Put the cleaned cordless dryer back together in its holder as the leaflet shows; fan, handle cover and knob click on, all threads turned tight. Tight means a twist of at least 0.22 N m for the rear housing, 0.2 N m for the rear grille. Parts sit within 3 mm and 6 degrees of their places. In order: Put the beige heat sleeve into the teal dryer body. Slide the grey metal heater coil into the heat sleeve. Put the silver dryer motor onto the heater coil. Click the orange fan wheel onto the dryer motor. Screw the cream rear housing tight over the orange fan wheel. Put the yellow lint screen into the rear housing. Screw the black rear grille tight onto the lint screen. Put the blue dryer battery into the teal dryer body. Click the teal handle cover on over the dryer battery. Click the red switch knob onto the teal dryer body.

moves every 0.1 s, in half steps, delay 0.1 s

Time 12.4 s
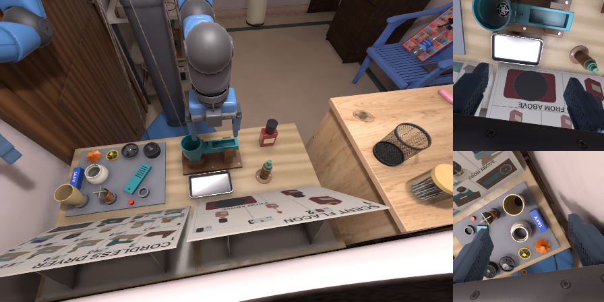C560 R368604307502598479402506520094e366577393 L494608325500600500600500510094e481575400

hold
B501504500
B504515500
B507528500
B510541500
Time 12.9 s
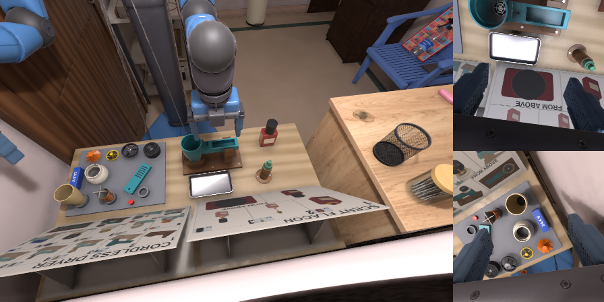C560 R371604307503598479402507520094e369577393 L496607325501600500600499510094e484575400

B512550501
B514555501
B514556500
B513553500
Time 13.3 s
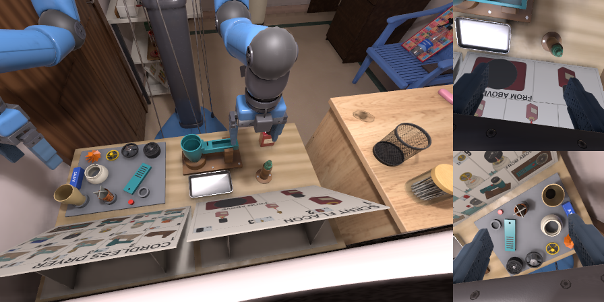C560 R397604303502598479402506520094e390577390 L522608321500600500599500510094e505575397

B512547500
B509536500
R493500501 B506524500
B503511500
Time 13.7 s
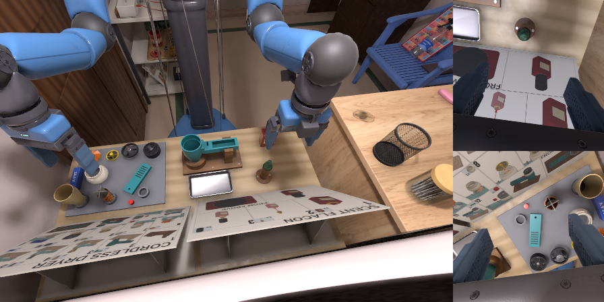C560 R416604300501598479402506520094e412577386 L541608319499600500599501510094e527575394

hold
hold
hold
hold
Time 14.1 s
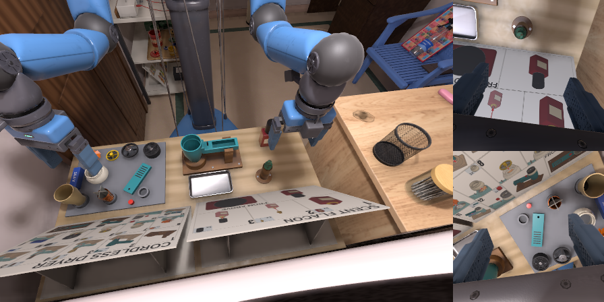C560 R416604300502598479402506520094e415577386 L542608318500600500599500510094e530575393

hold
hold
hold
hold
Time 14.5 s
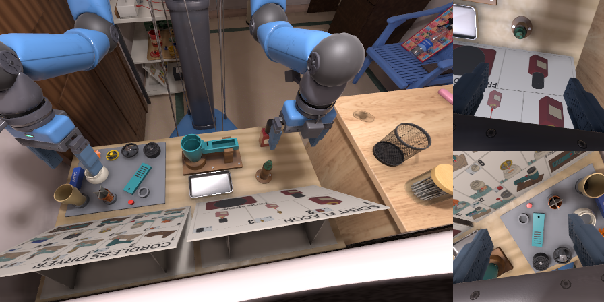C560 R417604300502598479402506520094e415577386 L543608318500600500599500510094e530575393

hold
R479496501499504502460 L519500516497494496500
R460496501497510501460 L545502530496486494500
R439516502493518501460 L556504540496484494500
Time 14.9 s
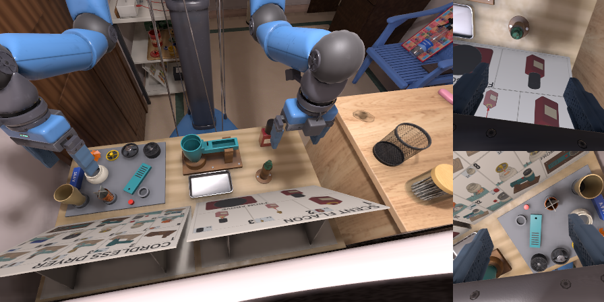C560 R413604300501598479403506522094e414577386 L545608320502600499599498513094e530575394

R428538501490524502500 L540500528497490496500
R453530502492518503500 L513500510
R482510500497506501460
R496502498500500500460
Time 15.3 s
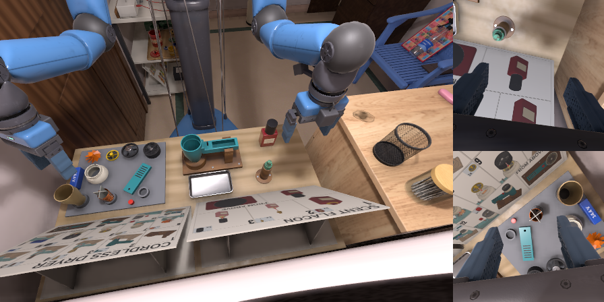C560 R402609300497596474406506534062e410580390 L552609325504600497598497520094e532578399

R501500498500500500460
R502500501499500502473
hold
hold
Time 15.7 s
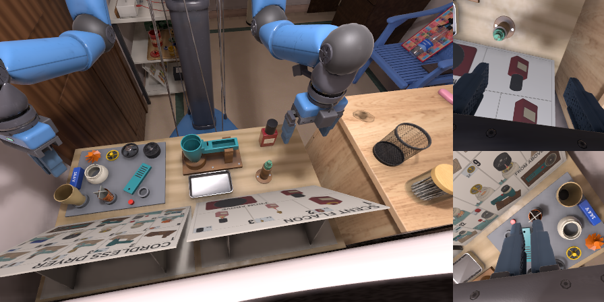C560 R402609300496596474406506534013e410580390 L552609325504600497598497520094e532578399

hold
hold
R491500500501502498500 L507502519491494496500
R482502500503504499500 L515506543483488494500
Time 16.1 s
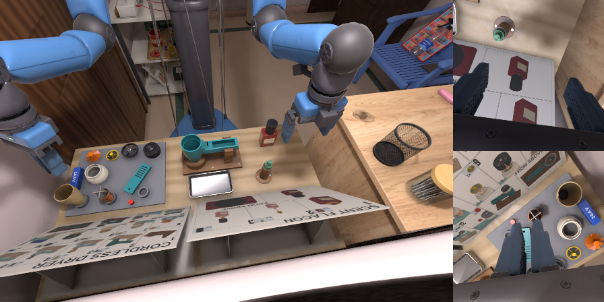C560 R402609300496596474406506534013e410580391 L552609325504600496598496520094e532578399

R477506502503508499500 L521508563477484493500
R474512503503510499500 L528506575472480493500
R471520501505512498500 L536506582471478495500
R469528501508514497500 L545508581472476493500
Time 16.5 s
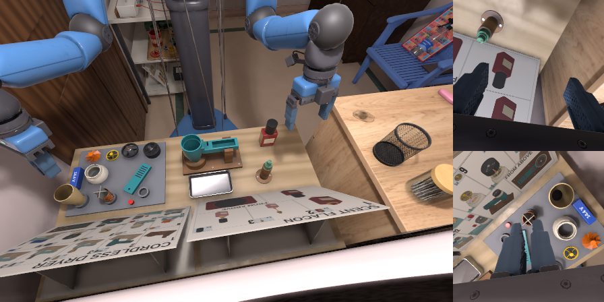C560 R396612300496597476409506541013e409579390 L557610340511597479594497534094e529586418

R470532499509514495500 L559506577477476493500
R474532499510516494500 L574502573482474496500
R479528499509516495500 L587500564488474497500
R479526499511516496500 L595498556495476497500
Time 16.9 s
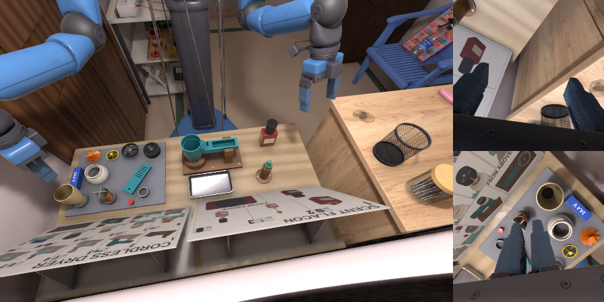C560 R390619300498599484414506551013e406578387 L572611357520592466586501552094e523590439

R480528499511518496500 L600496550501476498500
R480530499509518495500 L603494545503476499500
R479530501508516497500 L604492543504476497500
R479532501510514498500 L604492543504476497500
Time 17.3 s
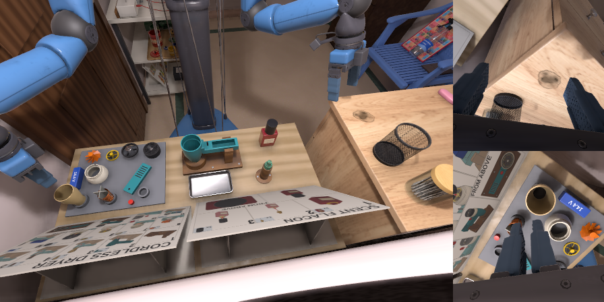C560 R385625300499600492422505563013e403575383 L594610368527591469575501566094e526590438

R479536499510514498500 L604492543502476496500
R479536501508514497500 L604492543502476496500
R484532501505510498500 L598492540502478496500
R489528499502508501500 L588492538502480496500
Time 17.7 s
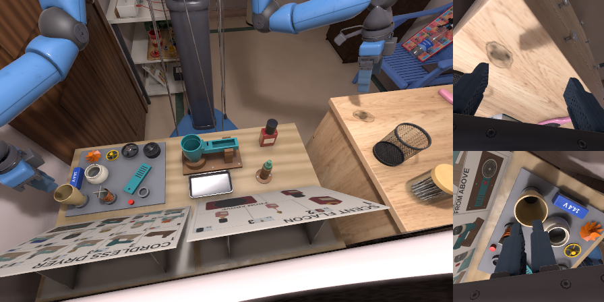C560 R381634300501600499429501571013e401571379 L616608377533591475562499579094e535588433

R493522501502506501500 L569494528502484496500
R495518502 L544496519501490498500
R496512500500502500500 L523498509
R498504499
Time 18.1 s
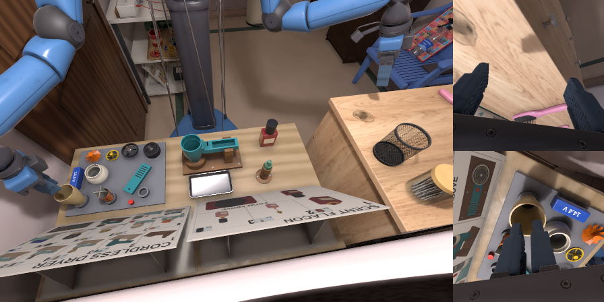C560 R380638300500600500432500573013e399570377 L629608383537591479553498585094e543586431

L500498500
hold
hold
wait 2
R502498501
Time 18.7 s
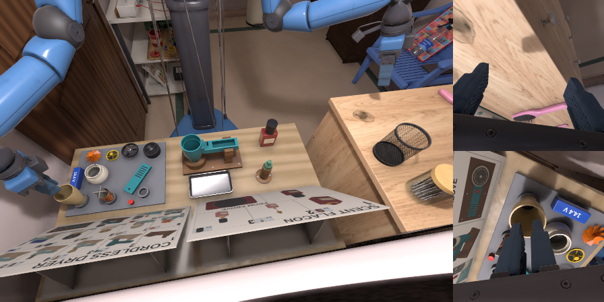C560 R379639300500600500432500574013e399570377 L630607383537590479553497585094e544586430

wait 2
R500500500
hold
R500506500
R504518502
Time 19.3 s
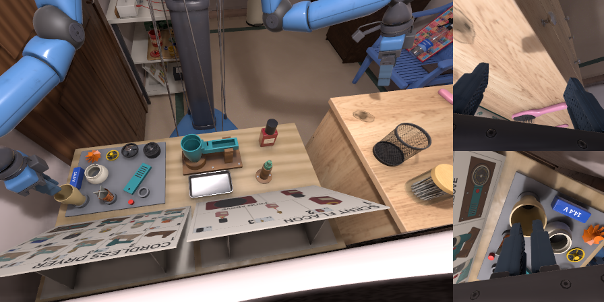C560 R380639300500600500432500574013e399570377 L630607383537590479553497585094e544586430

R504528502
R502536501
R501536498
R500530500
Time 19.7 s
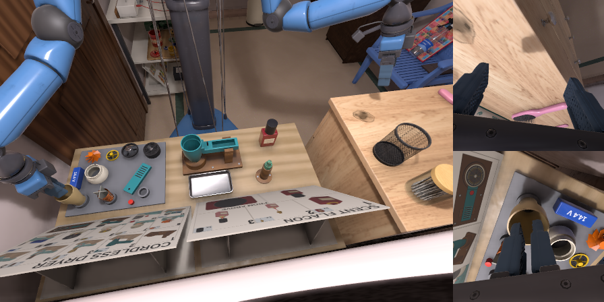C560 R380646300500600500432500574013e399569376 L630607383537590479553497585094e544586430

R500524500
R500516500
R500508500500500500512
hold
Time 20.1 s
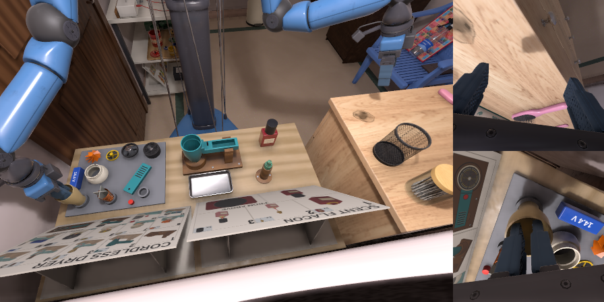C560 R380650300500600500432500574013e399567374 L630607383537590479553497585094e544586430

hold
hold
hold
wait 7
R500494500
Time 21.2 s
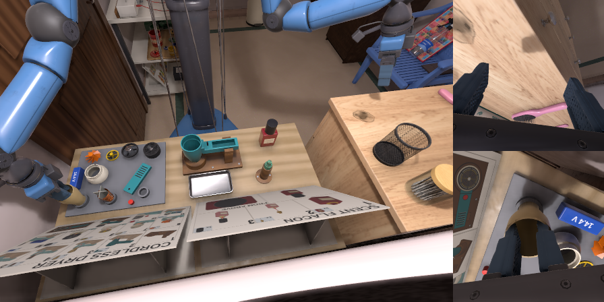C560 R380650300500600500432500574023e399567374 L630607383537590479553497585094e544586430

R500486500
R500474500
R501466503
R513452506497502501500
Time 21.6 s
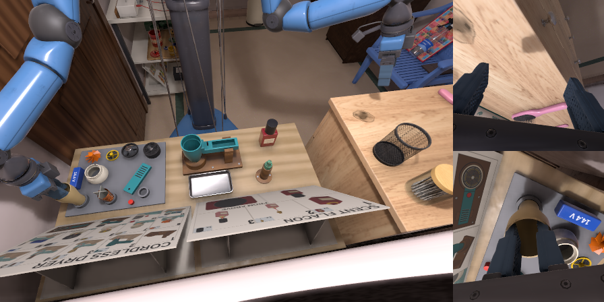C560 R380646300500600500432500574023e399568375 L630607383537590479553497585094e544586430

R529440514497504501500
R550436526493506501500
R569438537488508503500
R580446545484510501500
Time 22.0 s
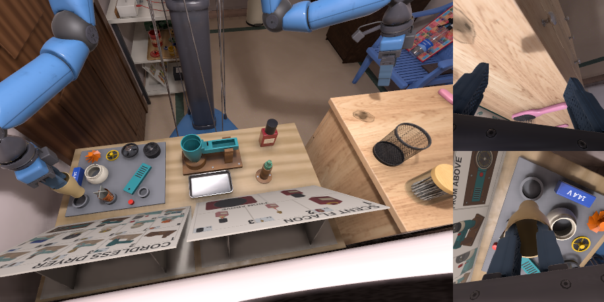C560 R388634304499600495435503576023e403575383 L630607383537590479553497585094e544586430

R584452547481512498500
R585460549479514497500
R587466550478514494500
R588468548482516491500
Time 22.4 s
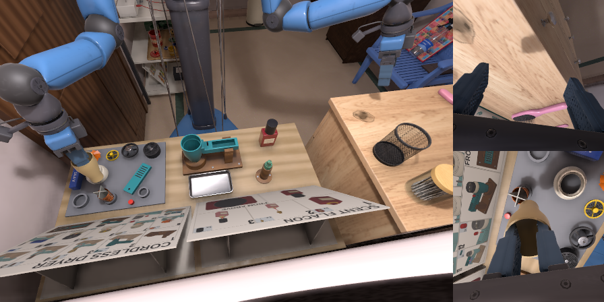C560 R407623315499598480442516580024e412585401 L630607383537590479553497585094e544586430

R590468547486520487500
R596470546492520485500
R597472542498520486500
R598472540505520485500
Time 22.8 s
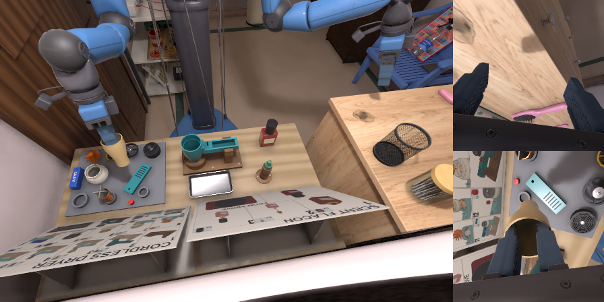C560 R427616325503596471456528586024e416588416 L630607383537590479553497585094e544586430

R601474539507520486500
R602478537509520486500
R602480537510518487500
R604484536513514491500
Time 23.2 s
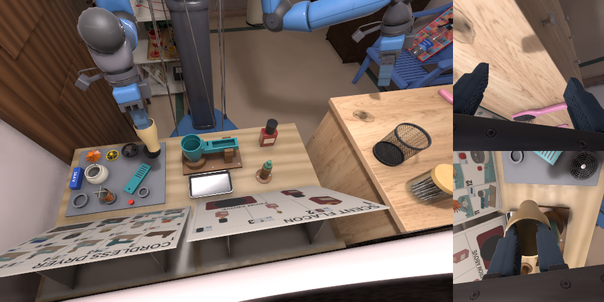C560 R449611334509596475473527592024e419588417 L630607383537590479553497585094e544586430

R603496531516512494500
R585528522518510500500
R563558512518508504500
R538560500519506507500
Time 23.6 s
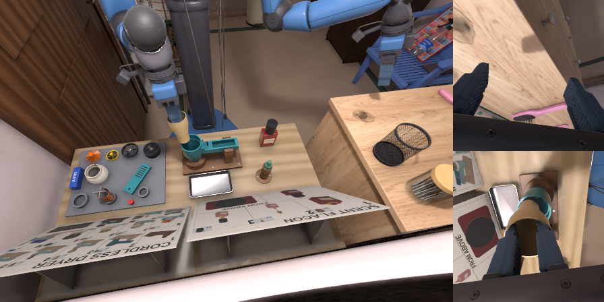C560 R469614340508599485481516597024e425587412 L630607383537590479553497585094e544586430

R518546491520504509500
R506526492514502507500
R504510495507502503500
R504506497505502503500
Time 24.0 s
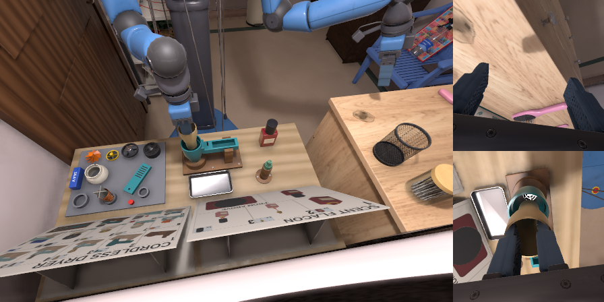C560 R473623339502600497484503599024e430585406 L630608383537591479553497584094e544586430

R501504498504500502500
R500502500
R500500500500500500500
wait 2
R498510499
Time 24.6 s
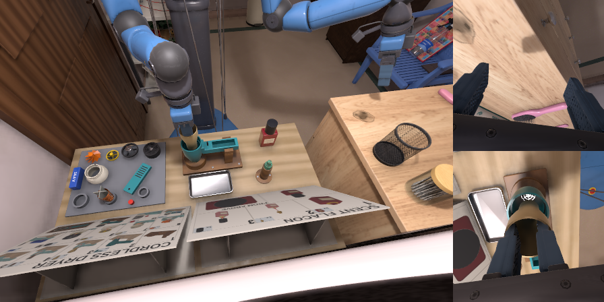C560 R473623338501600500484500599024e431584404 L630607383537590479553497585094e544586430

R498524499
R500536500
R500546500
R500552500
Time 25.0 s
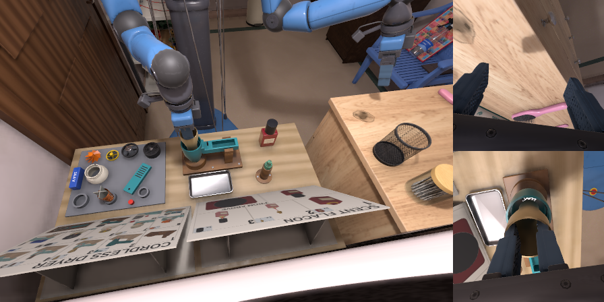C560 R473628338501600500484500599024e431584405 L630607383537590479553497585094e544586430

R500554500
R499550502
R499542502500500500500
R500534500
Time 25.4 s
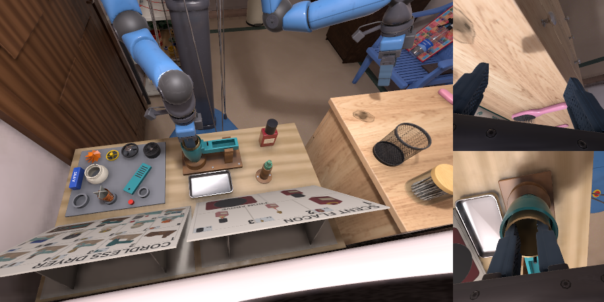C560 R473640338501600500484500599024e430585406 L630607383537590479553497585094e544586430

R500528500
R500520500
R500512500
hold
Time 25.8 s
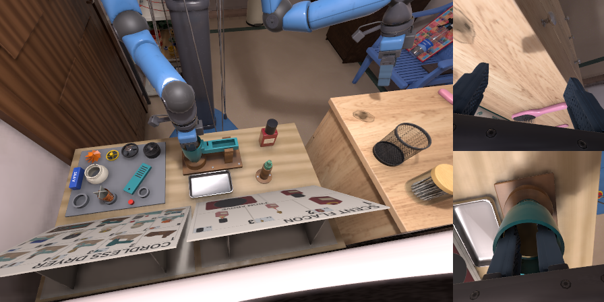C560 R473646338501600500484500599024e430585406 L630607383537590479553497585094e544586430

hold
R500500500500500500490
hold
hold
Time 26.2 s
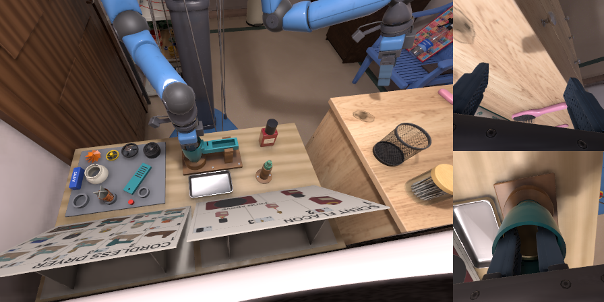C560 R473647338501600500484500599021e430584406 L630607383537590479553497585094e544586430

hold
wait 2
R499484502
R497466501
R500446500
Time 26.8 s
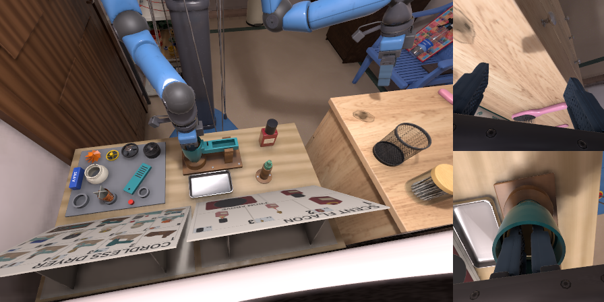C560 R473646338501600500484500599014e430585406 L630607383537590479553497585094e544586430

R495432497499500502503
R468438483493500501500
R439456469485500499500
R425476462476500495500
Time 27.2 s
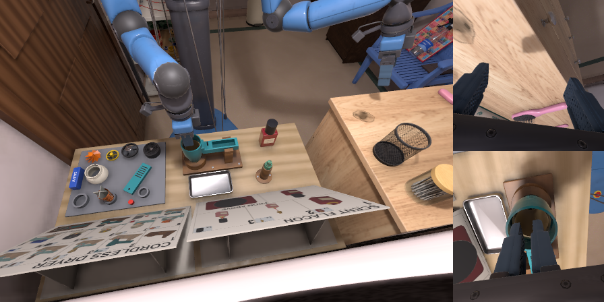C560 R470633336500600497484503599014e429585406 L630608383537591479553497585094e544586430

R421492460470500493500
R421500460468500493500
R423504461466502493500
R420510460469502494500
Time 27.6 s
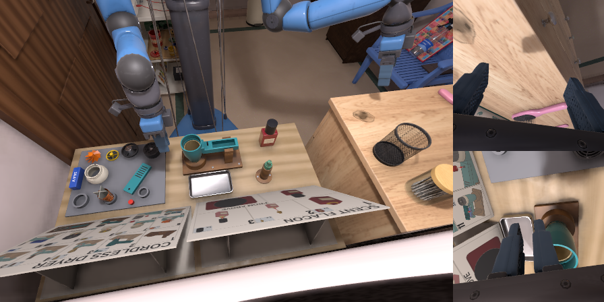C560 R453630328505597477485524596017e421588414 L630607383537590479553497584094e544586430

R415512455479502499500
R413514454495502506500
R417516456512502517500
R426516460524504520500
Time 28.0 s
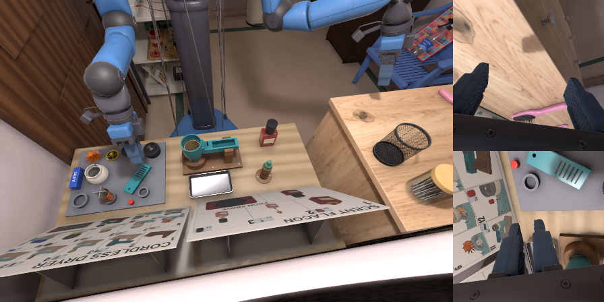C560 R435633318506593463486538592017e417589418 L630607383537590479553498585094e544586431

R435516465527504522500
R437516465527504522500
R436518467527504522500
R434522466524504520500
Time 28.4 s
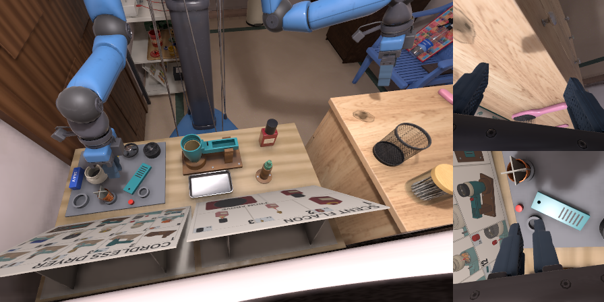C560 R419637310490598481484517597017e417584400 L630607383537590479553497584094e544586430

R434526466519504516500
R449526476513502510500
R469522485504502506500
R487512494
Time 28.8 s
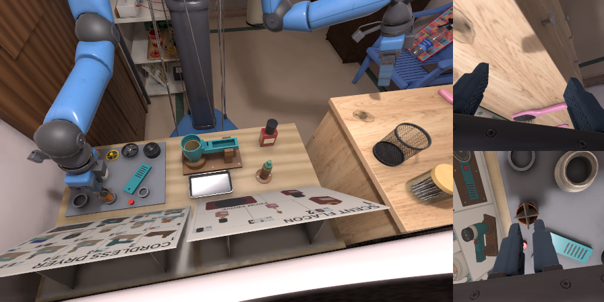C560 R405642303478598497486500599017e416577384 L630607383537590479553497584094e544586431

R498502499499500502500
hold
hold
R500510500
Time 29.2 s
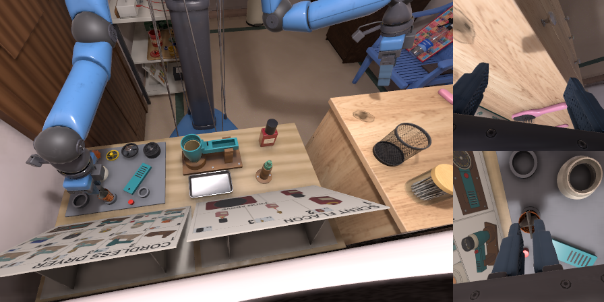C560 R404644302477597497486500599017e415576383 L630607383537590479553497585094e544586430

R502522501
R502526501
R502524501
R500518500
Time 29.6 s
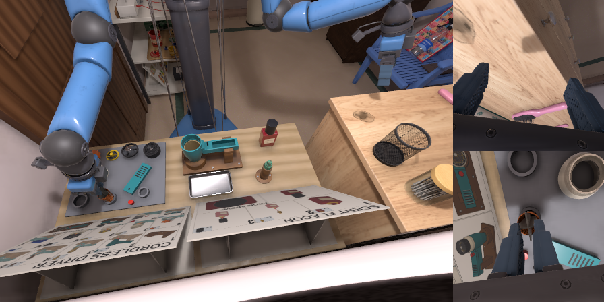C560 R404648302477597497486500599017e415575383 L630607383537590479553497585094e544586430

R500510500
R500504500
hold
hold
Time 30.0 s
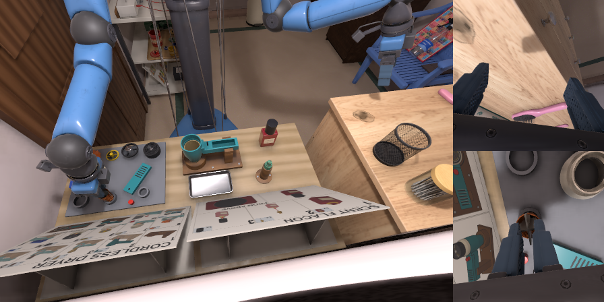C560 R404651302477597497486500599017e416575382 L630607383537590479553497585094e544586430

R500500500500498500484
hold
hold
hold
hold
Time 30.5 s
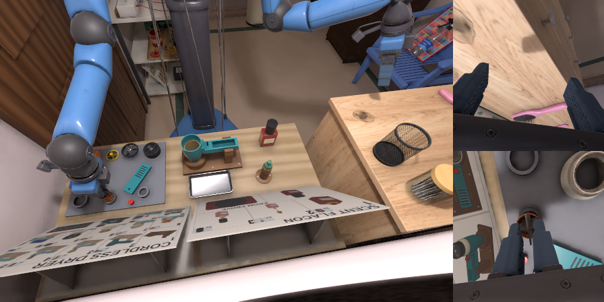C560 R404651302477597497485500599017e416575382 L630607383537590479553497585094e544586430

hold
hold
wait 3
R500492500
R500484500
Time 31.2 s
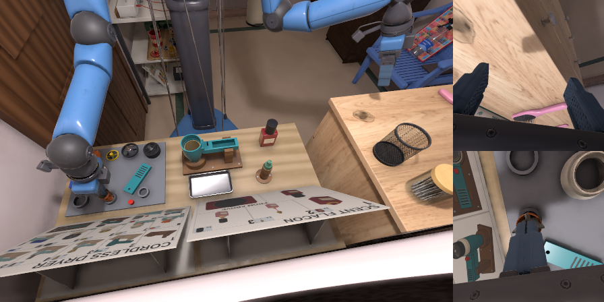C560 R404651302477597497485500599001e416575382 L630607383537590479553497585094e544586430

R499476502
R501468503
R514454509500494500500
R529442514500486500500
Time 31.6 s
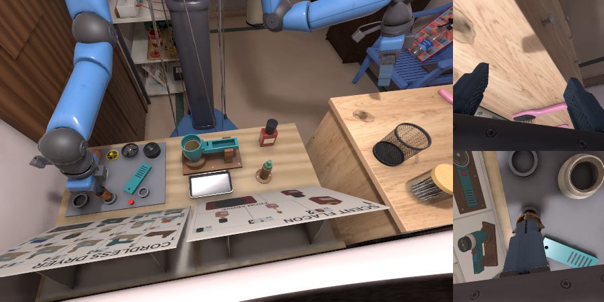C560 R405645303477597496485500599001e415576383 L630607383537590479553497585094e544586430

R546438524500478500500
R561436534500470500500
R571438538500462500500
R574442540502454501500
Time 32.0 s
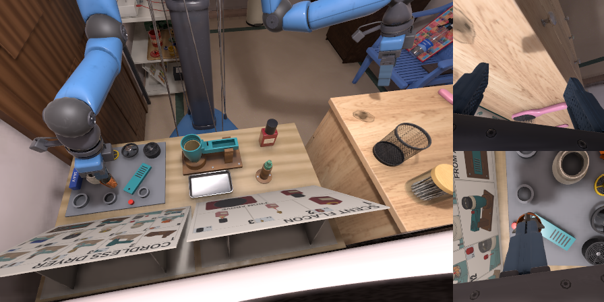C560 R416631308478597491466501594001e418580391 L630607383537590479553497585094e544586430

R577446539502448501500
R577450539500444500500
R575456538500440500500
R572462539503438499500
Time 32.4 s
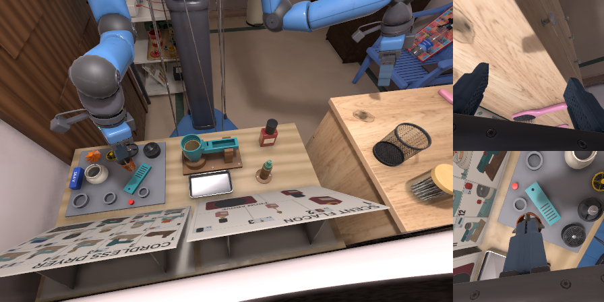C560 R433619317482597483431500573001e422584400 L630607383537590479553497585094e544586430

R574464540503440499500
R577468539500440500500
R582474541500442500500
R589480547500446500500
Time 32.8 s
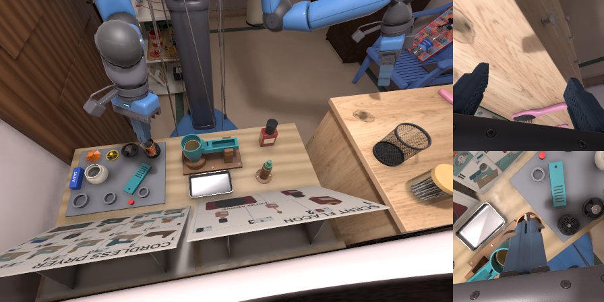C560 R450611326492597477406500534001e425585406 L630607383537590479553497585094e544586430

R590494547500452500500
R585514545501460498500
R566538534501470498500
R544556523501476498500
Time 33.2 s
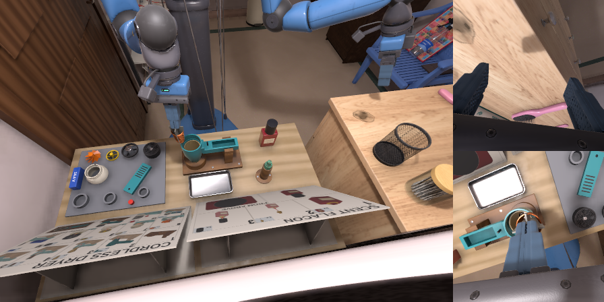C560 R469612336500597476400500500001e428586410 L630607383537590479553497585094e544586430

R522550510501484498500
R507534503500492500500
R502518501
hold
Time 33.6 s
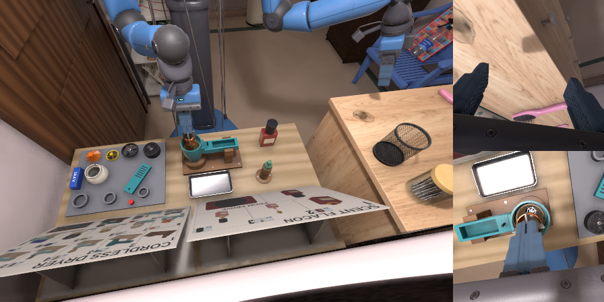C560 R473622338502597476401499490001e427587414 L630607383537590479553497585094e544586430

hold
hold
R500498500492500498500
R498496499481500498500
R496496503477500498500
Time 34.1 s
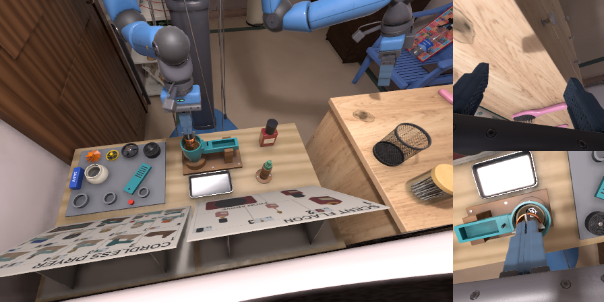C560 R473622338503596474400500490001e426587415 L630608383537591479553497585094e544586430

R498494504475500497500
R499496502478500496500
R500496500486500498500
R500498500493500501500
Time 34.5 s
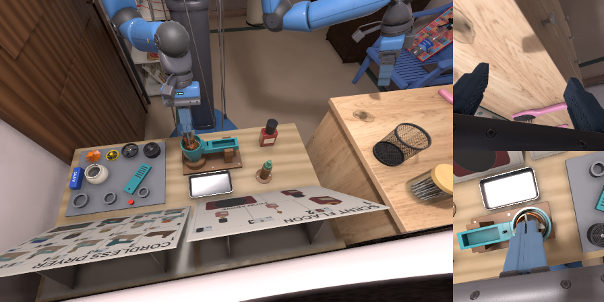C560 R473621338505590457400500490001e421589423 L630607383537590479553497585094e544586430

R500500500497500501500
hold
hold
hold
